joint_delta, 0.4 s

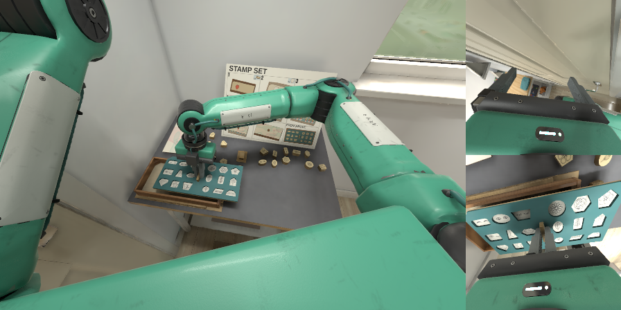R joints 84 18 -91 108 -85 84 -69, 440 31 85, -19 8 -98, -38 -93 0, 7. L joints 115 -16 3 84 -141 -112 -75, 238 295 767, -38 76 -52, 68 -15 -72, 110. Torso joints 561. Base. Head -12 52. Camera 129 -16 565, 60 -13 -79, -21 -98 0

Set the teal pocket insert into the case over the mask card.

R492411499393493497482493 L500500500500499500500500 B500500500
